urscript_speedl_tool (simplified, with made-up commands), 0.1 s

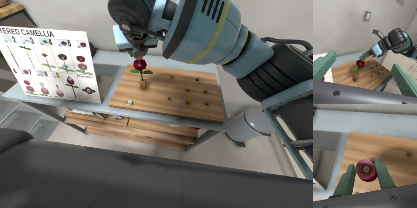R -67 222 366, -14 79 59, 97 0 22, 39. L -331 81 232, 84 7 53, 54 -7 -84, 110. Base. Camera 447, 0 85 53, 100 0 0

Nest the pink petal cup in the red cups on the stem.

right: speedl(in_tool([-0.011, -0.003, 0.021, 0.00, 0.00, 0.00]), a=5)
right: rq_move(168)
left: speedl(in_tool([0.000, 0.000, 0.000, 0.00, 0.00, 0.00]), a=5)
left: rq_move(0)
set_base([0.000, 0.000, 0.00])
